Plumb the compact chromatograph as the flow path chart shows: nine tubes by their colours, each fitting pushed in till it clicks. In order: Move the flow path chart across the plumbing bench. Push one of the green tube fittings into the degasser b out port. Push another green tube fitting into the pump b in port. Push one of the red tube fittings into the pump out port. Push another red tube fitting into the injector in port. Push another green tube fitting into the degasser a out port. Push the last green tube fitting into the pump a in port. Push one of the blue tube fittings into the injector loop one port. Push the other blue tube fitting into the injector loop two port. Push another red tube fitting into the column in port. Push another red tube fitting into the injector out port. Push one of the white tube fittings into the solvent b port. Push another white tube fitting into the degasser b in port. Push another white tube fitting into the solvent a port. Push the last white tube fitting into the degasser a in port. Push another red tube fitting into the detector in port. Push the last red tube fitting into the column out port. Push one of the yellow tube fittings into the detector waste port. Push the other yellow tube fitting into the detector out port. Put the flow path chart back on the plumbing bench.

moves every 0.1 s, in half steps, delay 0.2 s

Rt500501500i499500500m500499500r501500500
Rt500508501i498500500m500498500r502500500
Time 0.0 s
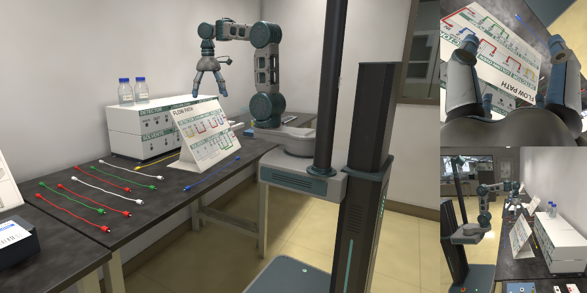C517 R487532572500600500438500421161t500407658i593500658m500593658r407500658e544476531

Rt500530507i496500501m500481506r519500506
Rt500531506i495500501m500481506r519500506
Rt500527502i494500501m500481505r519500505
Rt500516498i495500501m500485502r520500503
Rt500513497i494500501m500489501r520500502
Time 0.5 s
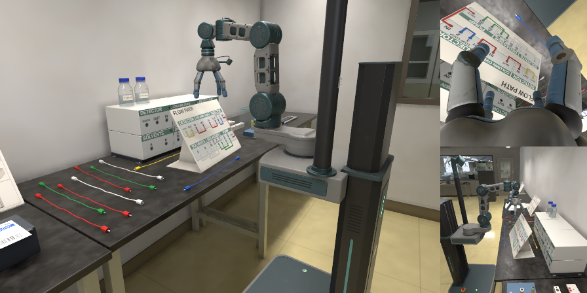C517 R487532572500600500438500421122t500436664i589500658m500577663r423500663e544476531

Rt500513495i494500500m500491500r520500501
Rt500511496i495500500m500492500r520500500
Ri494500500m500493499r520500498
Rt500502499i494500500m500493499r519500497
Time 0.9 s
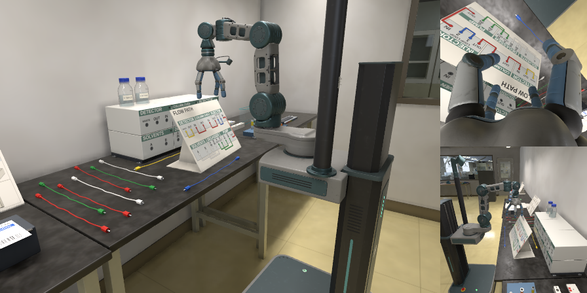C517 R487532572500600500438500421090t500455659i581500659m500564664r446500665e544476531

Ri493500500m500494499r519500496
Ri493500500m500494499r519500495
Ri493500499m500494498r518500494
Ri494500499m500494498r518500493
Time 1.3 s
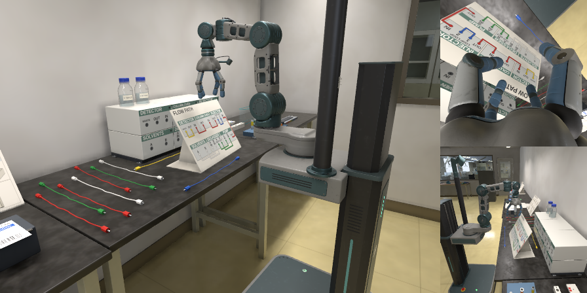C517 R487532572500600500438500421078t500459657i574500659m500556663r469500662e544476531

Ri494500499m500494498r517500492 B501500504
Ri494500499m500494498r517500491 B502500510
Ri495500499m500494498r516500490 B503500518
Rm500494497r515500489 B504500524
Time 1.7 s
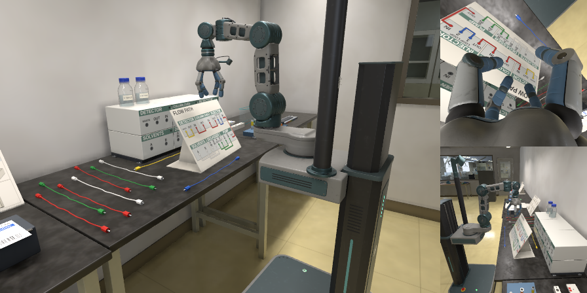C517 R486532571500600500439500421071t500459657i566500658m500548661r491500654e543476531

Rr514500489 B505500531
Rr514500488 B507500537
R498500498r513500487 B508500543
R498500498r511500487 B509500548
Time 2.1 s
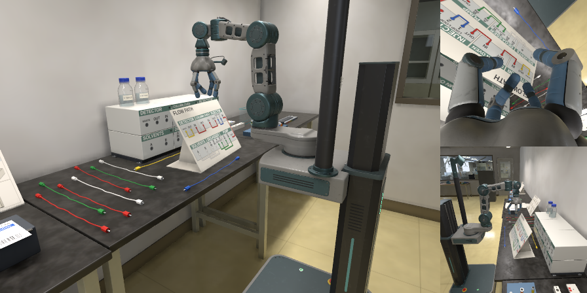C517 R479532564500600500445500416064t500459657i562500657m500542658r509500641e538476527

Rr507500490 B510500553
Rr505500492 B511501558
Rr503500493 B512501563
Rr502500493 B512501567
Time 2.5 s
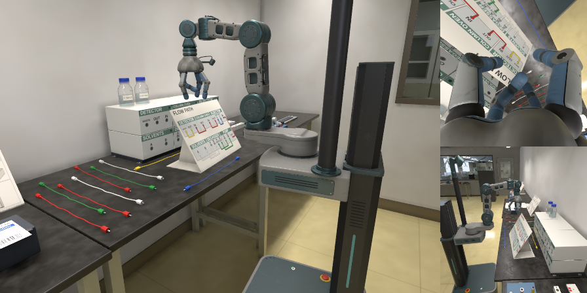C517 R465532548500600500458500409064t500459657i562500657m500541657r521500627e529476521

R500500498r501500494 B513501571
Rr501500494 B514501574
Rr501500494 B514501577
Rr501500494 B515501580
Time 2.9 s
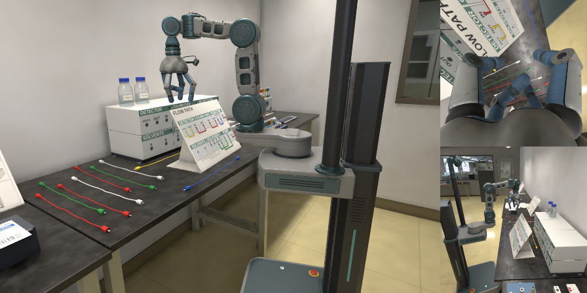C517 R452532523500600500478500402064t500459657i562500657m500541657r524500619e520476510

Rr500500494 B515501582
Rr500500494 B515501583
Rr500500494 B515501584
Rr500500494 B516501584
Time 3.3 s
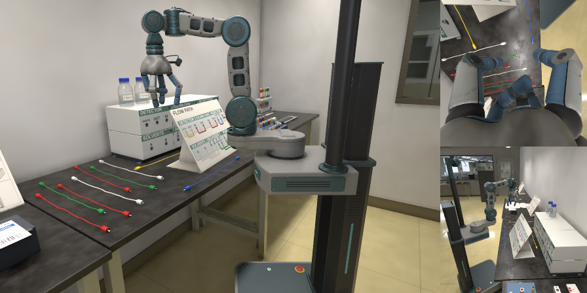C517 R443532492500600500503500400064t500459657i562500657m500541657r525500612e512476495

Rr500500494 B516501584
Rr499500494 B515501583
Rr499500494 B515502582
Rr499500495 B515501580
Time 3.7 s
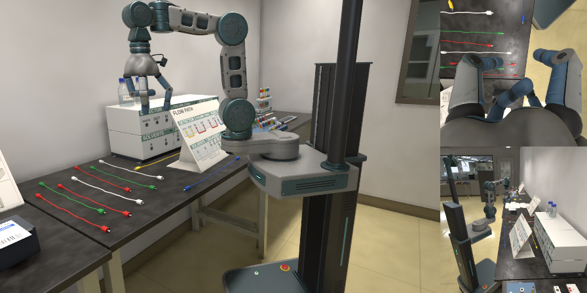C517 R442532458500600500528500404064t500459657i562500657m500541657r524500605e508476479

B514501576
B514501573
B513501571
B512501567
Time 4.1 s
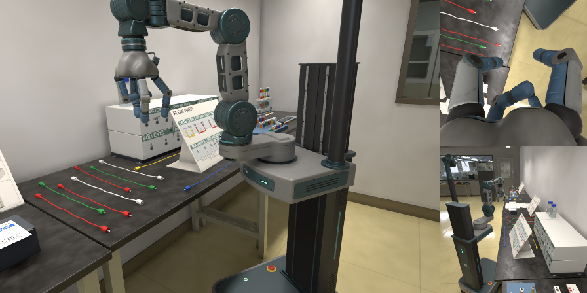C517 R449532426500600500550500414064t500459657i562500657m500541657r524500599e508476463

B512501562
B511501557
R498500501 B510501552
B508501547
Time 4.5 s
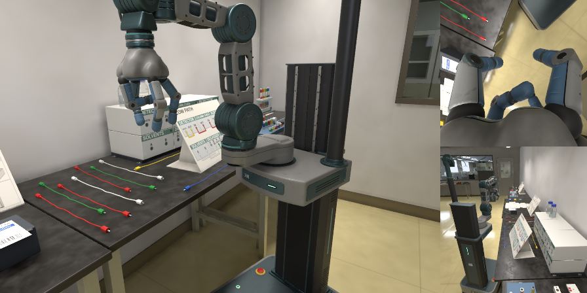C517 R460532402500600500567500425064t500459657i562500657m500541657r524500599e510476450

B507501541
B507501534
B506501528
B504501522
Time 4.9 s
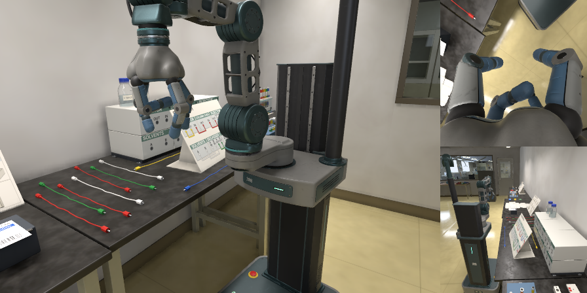C517 R471532387500600500576500435064t500459657i562500657m500541657r524500599e514476442

R499500502 B503501516
B502501509
hold
hold
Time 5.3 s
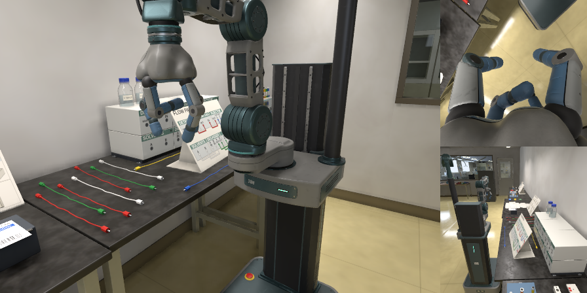C517 R476532381500600500580500440064t500459657i562500657m500541657r524500599e515476439

hold
hold
B500500500
E492500
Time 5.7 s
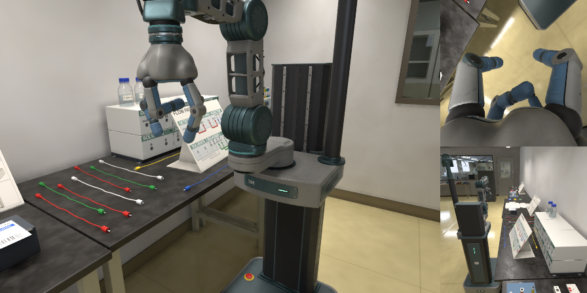C517 R476532381500600500580500440064t500459657i562500657m500541657r524500599e515476439

E474501
E447503
E418505
E391506
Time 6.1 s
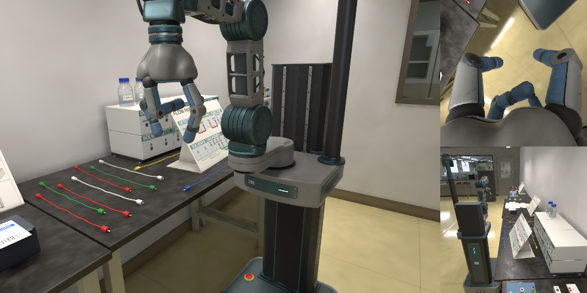C517 R476532381500600500580500440064t500459657i562500657m500541657r524500599e515476439

E368507
E350508
E338509
E333510
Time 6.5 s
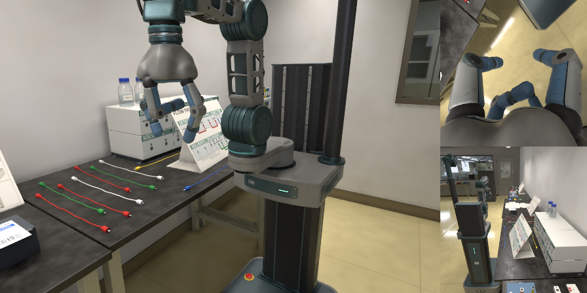C517 R476532381500600500580500440064t500459657i562500657m500541657r524500599e515476439

E335510
E343509
E358508
E378507
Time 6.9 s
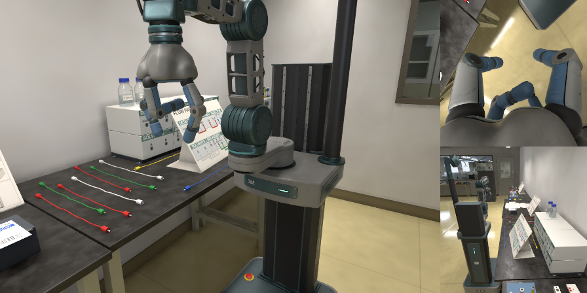C517 R476532381500600500580500440064t500459657i562500657m500541657r524500599e515476439

E404505
E434504
E463502
hold
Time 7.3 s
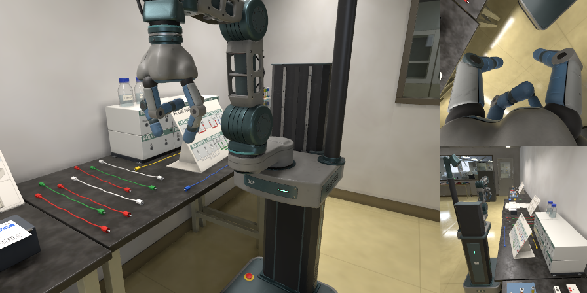C517 R476532381500600500580500440064t500459657i562500657m500541657r524500599e515476439

hold
hold
hold
hold
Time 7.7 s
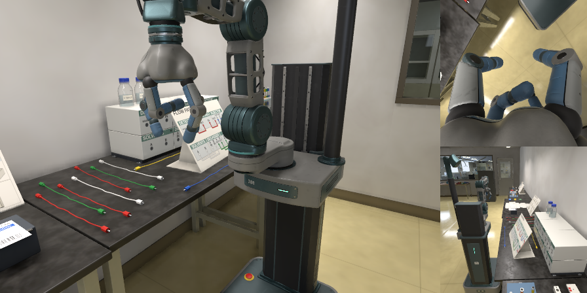C517 R476532381500600500580500440064t500459657i562500657m500541657r524500599e515476439

hold
B498500500
B488500502
B473500504
B459500508
B452499510
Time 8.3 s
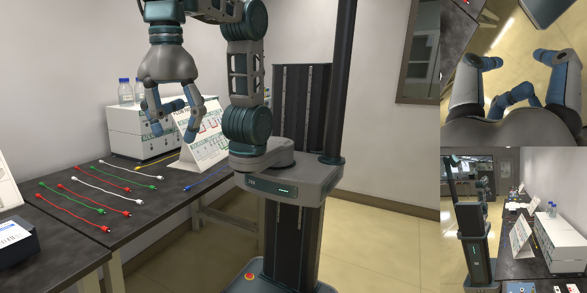C517 R477532383500600500580500440064t500459657i562500657m500541657r524500599e518476443

B453499510
B461499507
B474499504
hold
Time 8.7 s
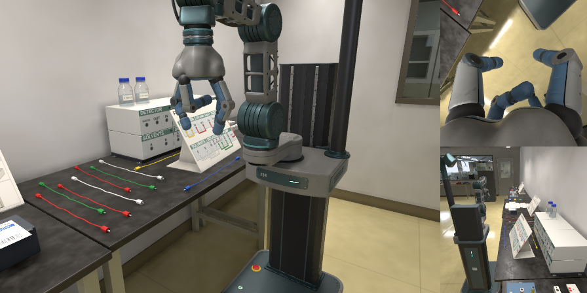C517 R493532398500600500582500442064t500459657i562500657m500541657r524500599e531476458

hold
hold
hold
hold
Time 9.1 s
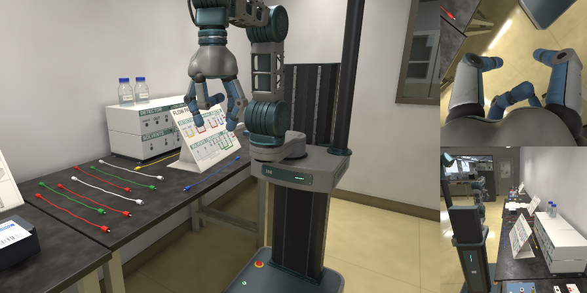C517 R496532401500600500582500443064t500459657i562500657m500541657r524500599e533476460

hold
hold
hold
hold
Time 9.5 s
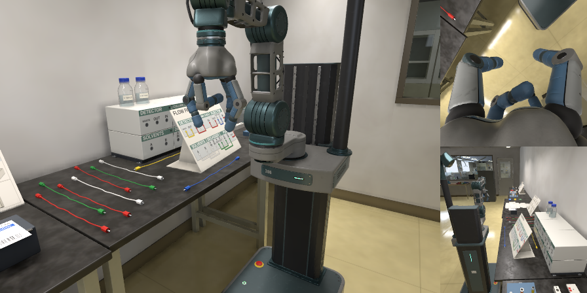C517 R495532401500600500582500443064t500459657i562500657m500541657r524500599e533476460

Ri496500500m500496500 B500500500
Ri486500501m500493502
Ri488500502m500489500
Ri489500502m500488499
Ri488500501m500486497
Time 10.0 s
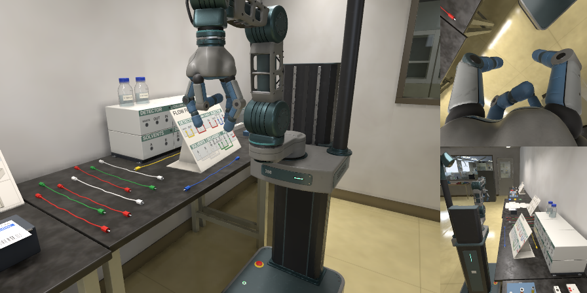C517 R495532401500600500582500443059t500459657i555500658m500537658r524500599e533476460

Ri487500500m500487497
Ri487500499m500487496
Ri487500499m500487496
Ri488500498m500488496
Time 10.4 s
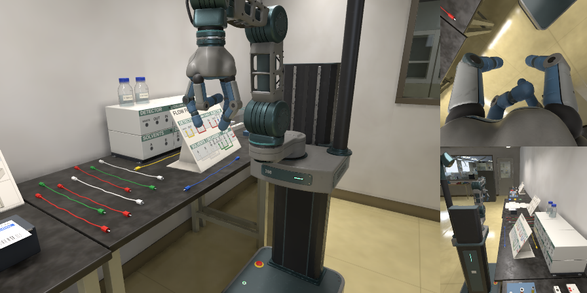C517 R495532401500600500582500443044t500459657i541500659m500521656r524500599e533476460

Rm500488496
Ri495500499m500488495
Rm500488495
Rm500490495
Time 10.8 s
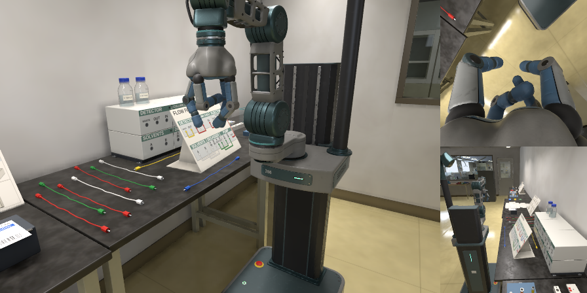C517 R495532401500600500582500443029t500459657i528500658m500507651r524500599e533476460

Ri492500501
Ri483500493
Ri483500492
Ri483500491
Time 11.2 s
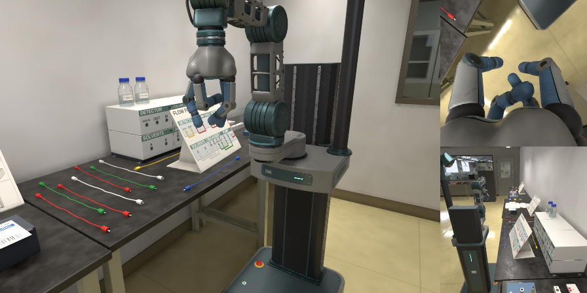C517 R495532401500600500582500443018t500459657i523500658m500496646r524500599e533476460

Ri484500490
hold
Ri484500490
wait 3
R498502501500502500500
R490508506501506497500
R472520516502516495500
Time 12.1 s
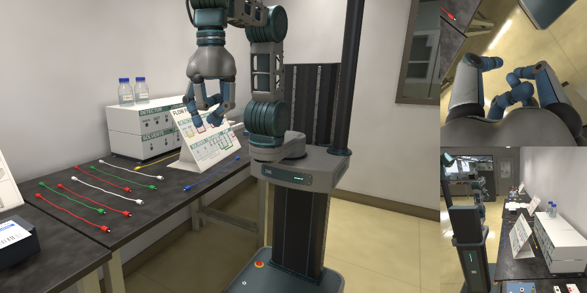C517 R495532401500600500582500443015t500459657i512500653m500493644r524500599e533476460

R453534526501530493500
R436550541501544490500
R422562557502556487500i485500490e462504498
R414574576502568483500i485500490e452506500
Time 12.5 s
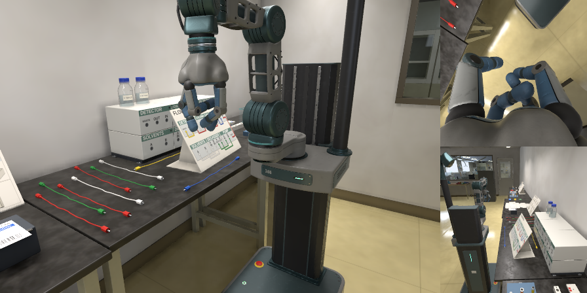C517 R488537405504600500572497430014t500459657i511500652m500492643r524500599e528476460

R411584595501578481500i485500490e441508510
R414592617499588478500i485500490e435508523
R425598633498596476500i485500489e429512537
R440600643497602474500i485500489e429514553
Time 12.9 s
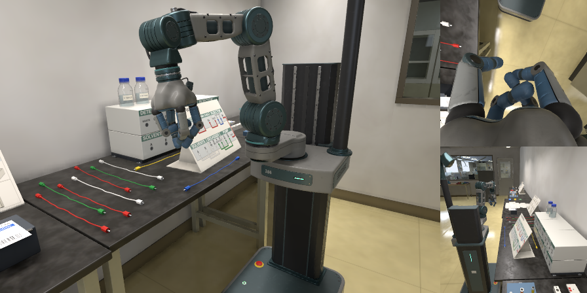C517 R470554422517598497527492404011t500459657i507500650m500488640r523500599e516478461

R459598649494606473500e433518569
R478596650492610473500e439520584
R497590642491612471500i485500489e450522595
R510582629488610470500e464524603
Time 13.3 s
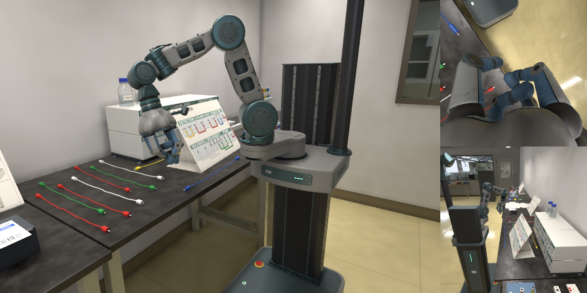C517 R459575451527593476452491413010t500459657i506500650m500488639r523500599e501482476

R520572615484606472500e480524607
R528562599483602473500e495524606
R530552582482596476500e511526597
R528544567483586478500
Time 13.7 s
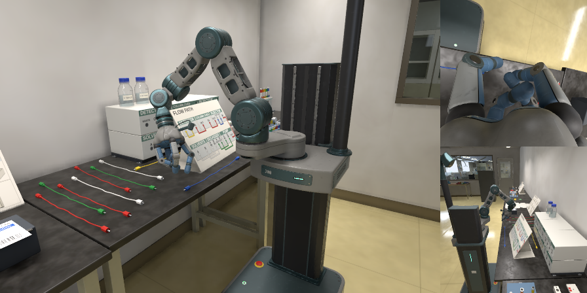C517 R461592477516584448403502475010t500459657i506500650m500488639r523500599e495487498

R523534554483574482500
R517526543485562485500
R516518532487550489500
R510512522491536491500
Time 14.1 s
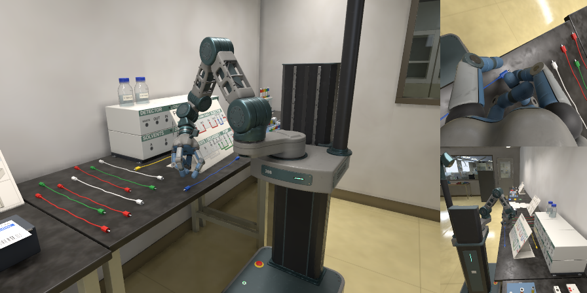C517 R465600490492575434407518532010t500459657i506500650m500488639r523500599e499491516

R505506513494520494500
R503502505499508498500
hold
R499500498
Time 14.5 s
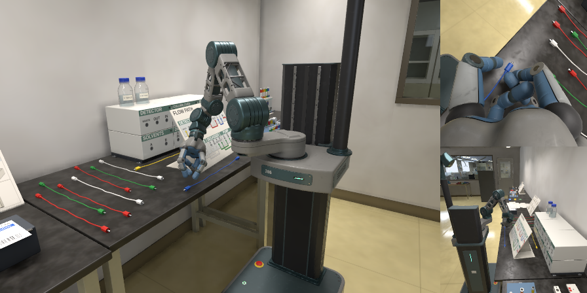C517 R467602494481572433418526551010t500459657i506500650m500488639r523500599e502493521

hold
hold
R501502497
R501506497
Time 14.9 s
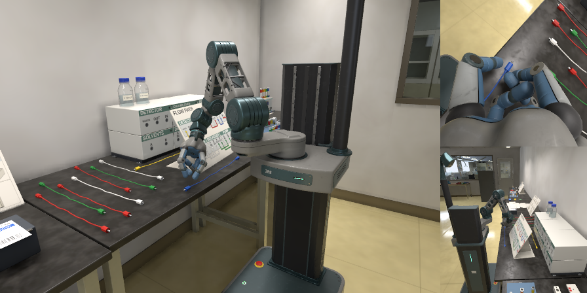C517 R466603494480572433418526552010t500459657i506500650m500488639r523500599e501493521

R500510496
R501510493e498510497
R501510493
R499510494
